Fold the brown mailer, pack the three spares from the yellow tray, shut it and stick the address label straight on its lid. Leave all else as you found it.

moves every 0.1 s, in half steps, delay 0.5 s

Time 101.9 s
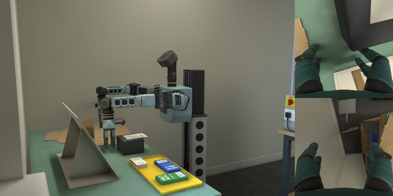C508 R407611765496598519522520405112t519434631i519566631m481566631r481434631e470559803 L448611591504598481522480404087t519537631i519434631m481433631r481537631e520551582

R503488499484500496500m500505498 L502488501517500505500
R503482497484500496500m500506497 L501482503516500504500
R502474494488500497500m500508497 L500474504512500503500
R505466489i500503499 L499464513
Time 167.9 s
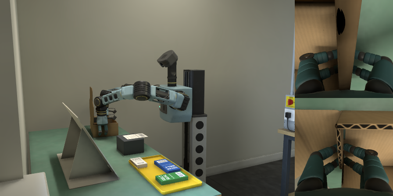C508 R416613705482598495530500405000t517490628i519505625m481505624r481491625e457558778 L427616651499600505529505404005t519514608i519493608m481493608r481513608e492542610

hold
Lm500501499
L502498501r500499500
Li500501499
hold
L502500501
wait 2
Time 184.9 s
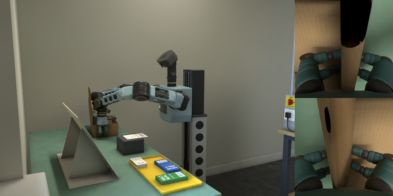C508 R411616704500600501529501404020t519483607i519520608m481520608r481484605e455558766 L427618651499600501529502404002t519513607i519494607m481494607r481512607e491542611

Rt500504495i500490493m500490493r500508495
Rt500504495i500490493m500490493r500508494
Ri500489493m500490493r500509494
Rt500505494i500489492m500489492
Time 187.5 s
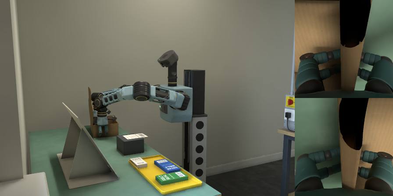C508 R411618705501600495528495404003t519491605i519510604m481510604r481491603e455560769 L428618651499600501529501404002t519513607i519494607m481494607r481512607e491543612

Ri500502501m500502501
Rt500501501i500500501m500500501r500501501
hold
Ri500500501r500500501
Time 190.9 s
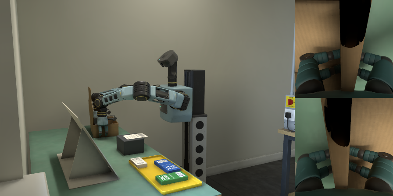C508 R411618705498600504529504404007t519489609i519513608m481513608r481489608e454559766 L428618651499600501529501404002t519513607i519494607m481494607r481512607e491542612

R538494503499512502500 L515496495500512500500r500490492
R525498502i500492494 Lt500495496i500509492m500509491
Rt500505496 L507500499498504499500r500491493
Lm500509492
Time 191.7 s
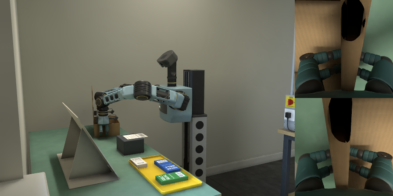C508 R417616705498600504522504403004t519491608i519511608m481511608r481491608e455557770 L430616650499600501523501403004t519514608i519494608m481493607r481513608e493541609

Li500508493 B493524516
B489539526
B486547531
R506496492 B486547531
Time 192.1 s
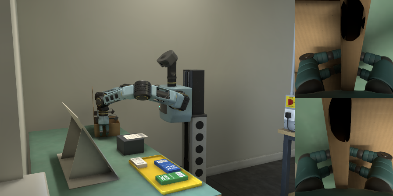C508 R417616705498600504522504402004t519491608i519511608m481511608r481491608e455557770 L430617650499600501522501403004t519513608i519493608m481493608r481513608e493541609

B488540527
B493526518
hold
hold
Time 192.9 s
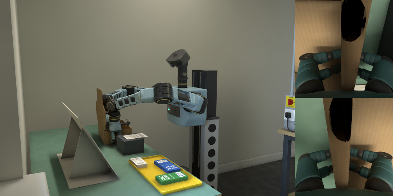C508 R432616664498600504534504406004t519491608i519511608m481511608r481491608e462558735 L452617611499600501534502406004t519513608i519493608m481493607r481513608e519541579

hold
hold
R502502501496500498500t500503498i500495496m500494496r500506495 L499502497498502499500t500497498i500505496m500506496r500494496
R503502499494502498500t500501499i500499499m500499499r500502499 L496500494496502498500t500499499i500501499m500501499r500499499
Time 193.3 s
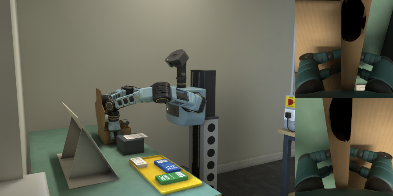C508 R431616666498600503533504406004t519491608i519511608m481511608r481491608e461557735 L451617612499600501534501406004t519513608i519493608m481493607r481513608e518541580

R503492499t500498500i500502500m500502500r500498500 L498490495t500502500i500498500m500498500r500502500
R502472501496500498500t500496500i500503500m500504500r500496500 L499472497t500504500i500497500m500497500r500504500
R506436502t500493500i500506500m500506500r500493500 L504436500t500507500i500492500m500492500r500507500
R509402504t500488500i500512500m500512500r500488500 L508402501t500509500i500485499m500485499r500509500
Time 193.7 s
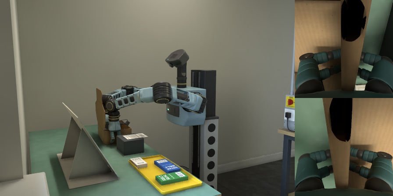C508 R431617666498600503533503406004t519491608i519511608m481511608r481491608e462558735 L451617612499600501534501406004t519514608i519493608m481493608r481513608e518541580

R511380505498500499500t500491501i500512500m500509500r500490500 L512378503t500505500i500488500m500486500r500506500
R512380503i500506500m500505500 L512380503m500492500
R509416504i500501500 L507416503503500499500t500500501i500497501m500498501
R506456502i500498500r500499500 L506458502
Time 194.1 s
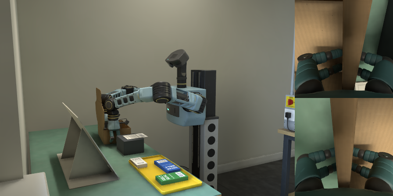C508 R432613666500600501533501406012t519487608i519515609m481515609r481487609e462556736 L450613611500600499533499406012t519517608i519489609m481489608r481517608e518540580

L502488501r500500501
L500496500500500500500
L502498501
hold
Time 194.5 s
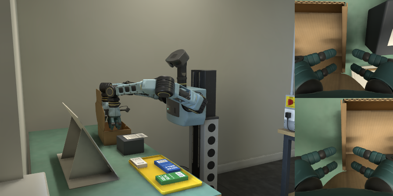C508 R433593666500600500533500406030t519478609i519524609m481523609r481478609e463549736 L452593612500600500533500406029t519523609i519478609m481477608r481523609e522532580

hold
hold
hold
hold
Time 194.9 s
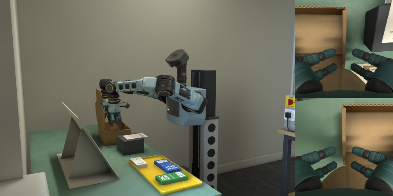C508 R433592666500600500533500406028t519478609i519523609m481523609r481477609e463548736 L452592612500600500533500406029t519523609i519477609m481478609r481523609e522532581

Lt500501502i500498502m500498502r500502502
Lt500511512i500489512m500489512r500511512
Lt500525520i500473521m500473521r500527521
Lt500537519i500465520m500464520r500535520
Lt500532511i500467512m500467512r500533512
Lt500519503i500481504m500481504r500520504
Lt500508500i500489500m500489500r500511500
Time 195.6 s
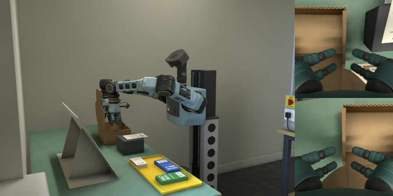C508 R433592666500600500533500406028t519478609i519523609m481523609r481477609e463548736 L452592612500600500533500406031t519523611i519477610m481477610r481523610e522532581

hold
Lt500501499
Rt500498502i500502503m500501503r500498503
Rt500489512i500511513m500510513r500489513
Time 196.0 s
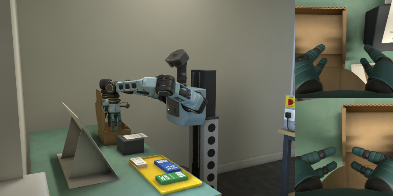C508 R433592666500600500533500406028t519478609i519523609m481523609r481477609e463548736 L452592612500600500533500406104t519562632i519441632m481441632r481559632e522532581

Rt500475520i500527521m500527521r500473521
Rt500462519i500535520m500536520r500465520
Rt500467510i500533511m500533511r500467511
Ri500519504m500520504r500481504
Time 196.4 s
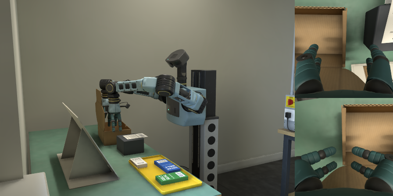C508 R433592666500600500533500406029t519478610i519523609m481523609r481477609e463548736 L452592612500600500533500406112t519566631i519434631m481434631r481566632e522532581

Ri500511500m500511500r500489500
Rt500498500
hold
R504492502500492500500t500513501i500488500m500489500r500511500 L519488486500508500500t500494501i500505500m500505500r500495500
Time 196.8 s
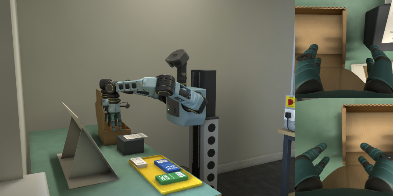C508 R433592666500600500533500406097t519442631i519555631m481555631r481445631e463548736 L452592612500600500533500406112t519566631i519434631m481434631r481566632e522532581

R506480507500476500500t500512500i500488500 L550470462500524500500
R506470511500462500500t500511500i500489500 L580458438500538500500t500495500
R507464514500456500500t500510499i500490499m500491499r500509499 L594456420500546500500t500496499i500504499m500504499r500497499
R505462515500454500500t500511499i500490499m500490499r500510499 L596464410500550500500t500497500i500504500m500504500r500497500
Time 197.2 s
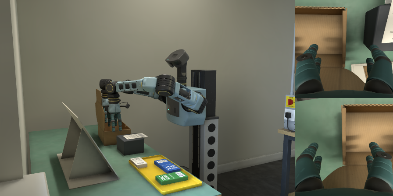C508 R433592666500600500533500406112t519434631i519566631m481566631r481434631e463548736 L452592612500600500533500406112t519566631i519434631m481434631r481566632e522532581

R501464518500452500500t500511500i500489500m500489500r500510500 L593474402498550499500t500497500i500504500m500505500r500496500e597514438
R500464522500452500500t500505500i500490500m500489500r500511500 L592482399499550497500t500497501i500503501m500503501r500497501e597522445
R502466522500452500500t500505500i500495500m500495500r500505500 L590486397499548497500t500490501i500514502m500514502r500486502e596530451
R503468525500452500500i500496500m500496500r500504500 L589490396499548497500t500497500i500505501m500505501r500495501
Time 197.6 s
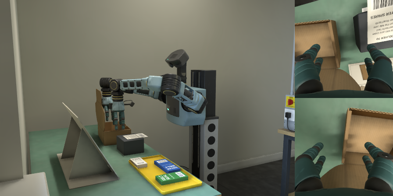C508 R434588668500600500549500413088t519448631i519553632m481554632r481446632e463547737 L462586603499600500516500401104t519559631i519439631m481439631r481561632e533531571

R501468524500454500500t500503500i500496500m500496500r500503500 L586496393499550497500t500491501i500515502m500515502r500485502
R500468526500454500500t500510500i500485499m500485499r500515499e507482514 L584500392498550499500t500505499i500495498m500494498r500505498
R497470527502454501500t500504500i500495500m500495500r500505500e511474515 L582502391498550499500
R499472530502452501500t500499500i500502500m500501500r500499500 L582506391498548499500i500491498m500491498
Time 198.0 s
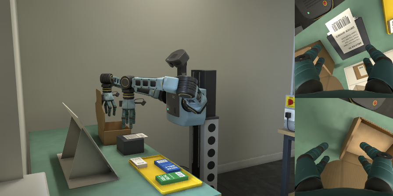C508 R434582671500600499572499431067t519458631i519542631m481542631r481458631e464545739 L478582586499600500486500401094t519554632i519445632m481445632r481556632e551534561

R498472532500452500500 L580508390497548497500
R498474532500452500500e510480517 L579512388497548497500
R495474533500454500500r500498500e510480517 L577514387497550497500
R495476533500454500500e510482517 L575518388498550499500
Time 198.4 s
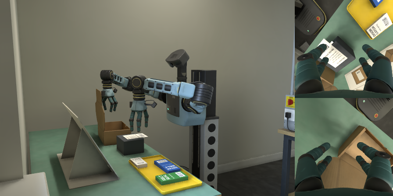C508 R434576675500600500589499454051t519466631i519533631m481533631r481466631e465542742 L492582567499600501458500409088t519553632i519449632m481449632r481552632e566543555

R494476534500454500500e510482517 L575522388498550499500
R494478534500452500500e510482517 L571528386498548499500
R494478534500452500500 L566534387496548498500
R496480535500452500500e510488517 L552532407496540498500
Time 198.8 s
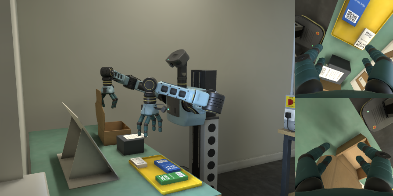C508 R433572680500600500598500481061t519461631i519539631m481539631r481461631e467539745 L505584547500600501434500425095t519556631i519444631m481444631r481556631e578552553

R495480537500454500500e512486518 L532522444
R496484531500462500500e510486513
R496490520 L506500496498504499500
R498496510500490500500 L502498501
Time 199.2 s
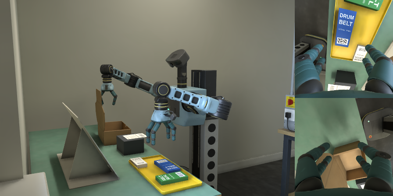C508 R432568686500600500600500509062t519461631i519539631m481539631r481461631e468536749 L517589528499600501415500447095t519556631i519444631m481444631r481556631e584558554

hold
hold
hold
hold
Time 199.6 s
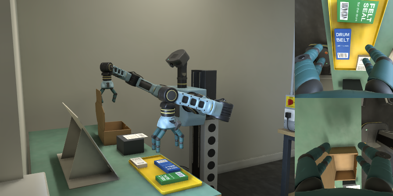C508 R431565690501600500595499532062t519461631i519539631m481539631r481461631e470534752 L520591520500600500410500457095t519556631i519444631m481444631r481556631e585560554

hold
L501496503
hold
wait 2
L498538516500498500500t500494500i500506500m500506500r500494500
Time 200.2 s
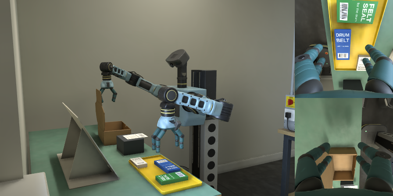C508 R431565691501600500594499533062t519461631i519539631m481539631r481461631e470534752 L520591520500600500410500457095t519556631i519444631m481444631r481556631e585560554

L495576528t500488500i500512500m500512500r500488500
L495594528500498500500t500488500r500488500
L498582521t500496501i500506501m500506501r500493501
L499560513499498502500t500484499i500524498m500524498r500475498
R502500505 L501540507t500495500i500507500m500507500r500493500
L500520504t500483498i500523497m500523497r500477497
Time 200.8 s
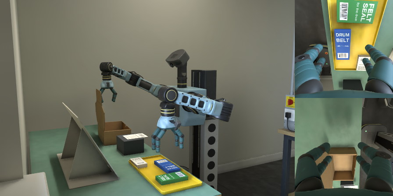C508 R431565691501600500594499533062t519461631i519539631m481539631r481461631e470534752 L520595521500600500410500457090t519553631i519446631m481447631r481554631e586561554

Lt500506500i500491500m500491500r500509500
L493500497500500500500r500510500
L484500491t500511500i500485500m500485500r500516500
L479500489t500504500i500492500m500492500r500510500
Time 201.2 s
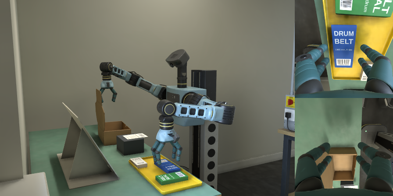C508 R431565691501600500594499533062t519461631i519539631m481539631r481461631e470534752 L519608524500600500410500456060t519539632i519463632m481463632r481537631e589564555

L478498491i500497500m500497500r500503500
R501498503 L486502496
L496508500i500501500m500501500
L501512503r500499500
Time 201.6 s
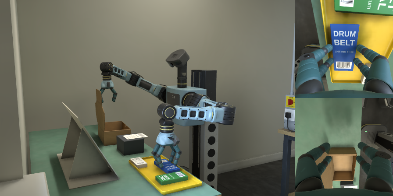C508 R431565691501600500594499533062t519461631i519539631m481539631r481461631e470534752 L519610524500600500410500456063t519540631i519461631m481461631r481538631e588563555

L503512503
hold
hold
hold
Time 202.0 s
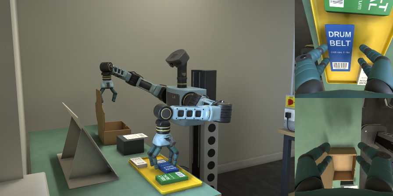C508 R431565691501600500594499533062t519461631i519539631m481539631r481461631e470534752 L515611523500600500410500456070t519542631i519456631m481456631r481544631e585561554

Lt500494500i500506500m500506500r500494500
L502498501t500488500i500512500m500512500r500488500
Lt500488500m500512500r500488500
Lt500490500i500512500m500512500r500488500
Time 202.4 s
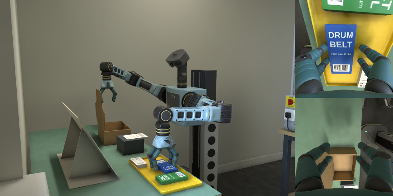C508 R431565691501600500594499533062t519461631i519539631m481539631r481461631e470534752 L515613523500600500410500456069t519542631i519457631m481457631r481543631e586562554

Lt500498500i500503500m500502500r500498500
Lt500495499i500508499m500508499r500494499
Lt500492498i500514498m500513498r500489498
Lt500491498m500514498r500487498
L501496503
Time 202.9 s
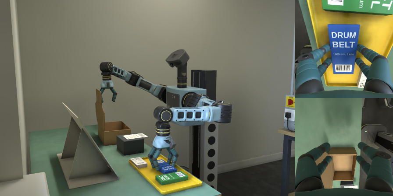C508 R431565691501600500594499533062t519461631i519539631m481539631r481461631e470534752 L515613523500600500410500456054t519534632i519464632m481464632r481534631e586562554

L503484503m500513498
L504466506
L499438508
L496422509
L494436508
hold
L498488504
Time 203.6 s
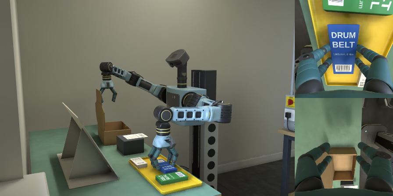C508 R431565691501600500594499533062t519461631i519539631m481539631r481461631e470534752 L516611523500600500410500456052t519533631i519465631m481465631r481534631e586562554

hold
hold
L483474536
L462450571500502500500
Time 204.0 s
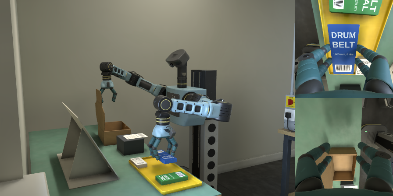C508 R431565691501600500594499533062t519461631i519539631m481539631r481461631e470534752 L515601524500600500410500456052t519533631i519465631m481465631r481534631e584560554

L448438600500504500500
L443440611
L444448615500504500500e460460498
L445454618e454454501
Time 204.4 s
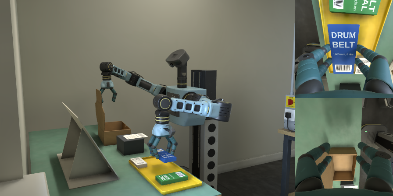C508 R431565691501600500594499533062t519461631i519539631m481539631r481461631e470534752 L514600525500600500410500456052t519533631i519465631m481465631r481534631e584560554

L446458620502504501500
L447464623503504499500
L446470625502504501500
L446474625502504501500
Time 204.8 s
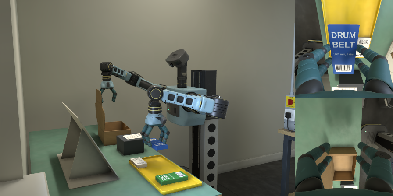C508 R431565691501600500594499533062t519461631i519539631m481539631r481461631e470534752 L505590542500600499410500457052t519533631i519465631m481465631r481534631e578555553

L446478625502504501500e430448518
L445482627502504501500
L445486627502504501500
L443490626502504501500
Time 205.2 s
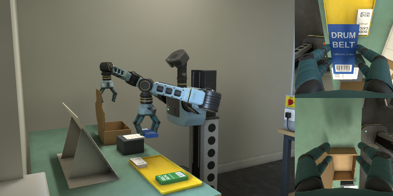C508 R431565691501600500594499533062t519461631i519539631m481539631r481461631e470534752 L495583563500600499409500459052t519533631i519465631m481465631r481534631e569547554

L443492626
L442496625502504501500e409460553
L440498624e407464561
L438502624502504501500e409470568
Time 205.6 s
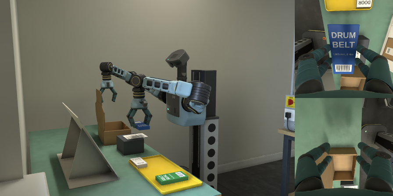C508 R431565691501600500594499533062t519461631i519539631m481539631r481461631e470534752 L486580584500600499408500461052t519533631i519465631m481465631r481534631e556538558

L436506623502504501500
L432510621
L428514615503504503500
L422520609503504503500
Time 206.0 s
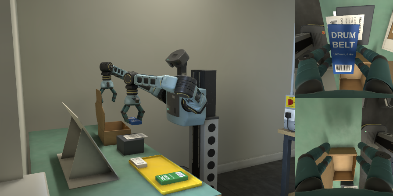C508 R431565691501600500594499533062t519461631i519539631m481539631r481461631e470534752 L476579605500600499407500463052t519533631i519465631m481465631r481534631e541531566

L410530592501504503500
L407542574
L425568545501502503500
L456592518
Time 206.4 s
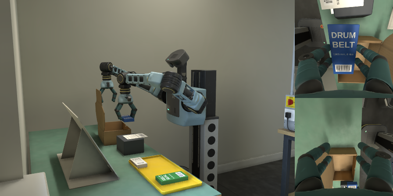C508 R431565691501600500594499533062t519461631i519539631m481539631r481461631e470534752 L464581626501600499406501465052t519533631i519465631m481465631r481534631e525528580

L482610501
L495616496
L499604497e486540496
L501580498
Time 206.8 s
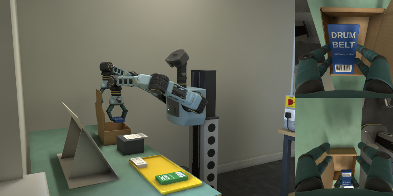C508 R431565691501600500594499533062t519461631i519539631m481539631r481461631e470534752 L449588640501600499406501467052t519533631i519465631m481465631r481534631e512533596

L503546499
L503520499
hold
hold
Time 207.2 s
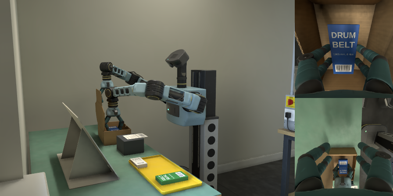C508 R431565691501600500594499533062t519461631i519539631m481539631r481461631e470534752 L447607640500600500406500467052t519533631i519465631m481465631r481534631e509541596

hold
hold
hold
L503498497
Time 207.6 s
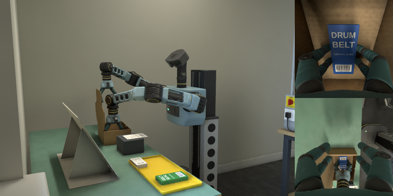C508 R431565691501600500594499533062t519461631i519539631m481539631r481461631e470534752 L447613640500600500405500467052t519533631i519465631m481465631r481534631e508543596

L504498495
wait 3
Lt500494499i500511498m500510498r500491498
Lt500498500i500504500m500503500r500497500
L503494499t500501500i500499500m500499500r500501500
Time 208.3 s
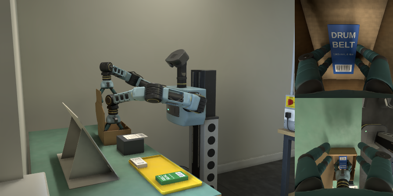C508 R431565691501600500594499533062t519461631i519539631m481539631r481461631e470534752 L447613640500600500406500467052t519533631i519465631m481465631r481534631e508543595

L503484499t500503500i500497500m500497500r500503500
L503452499t500505500i500495500m500495500r500505500
L503416499t500518500i500483500m500483500r500518500
L510386498t500520500i500481500m500482500r500520500
L520378489500502500500t500515500i500486500r500516500
L537400457500512500500i500494499m500493499r500508499
L551432419501524498500
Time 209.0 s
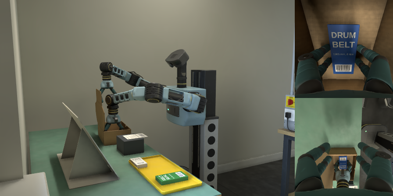C508 R431565691501600500594499533062t519461631i519539631m481539631r481461631e470534752 L447611639500600500406500467057t519536631i519462631m481463631r481536631e508542595

L562458393501532498500
L566472382501536498500e572492411
L567478380498536499500
L567480380498536499500
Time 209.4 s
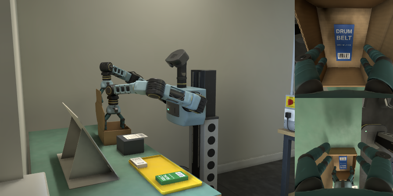C508 R431565691501600500594499533062t519461631i519539631m481539631r481461631e470534752 L448593638499600500405499468093t519555631i519446632m481446632r481554632e513534593

L567484380499536497500
L567488380499536497500
L567492380499536497500
L567494380498536499500
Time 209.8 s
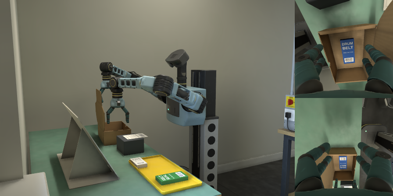C508 R431565691501600500594499533062t519461631i519539631m481539631r481461631e470534752 L458585621499600501401499486094t519555631i519445631m481445631r481555631e525532578

L567494380498536499500
L565496380498536499500e580526464
L565498380499536497500
L565500380499536497500
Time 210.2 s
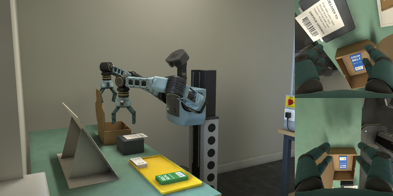C508 R431565691501600500594499533062t519461631i519539631m481539631r481461631e470534752 L469582600499600500400499507094t519555631i519445631m481445631r481555631e539535565

L565502380499536497500
L565504380498536499500
L565504380498536499500
L565506380498536499500
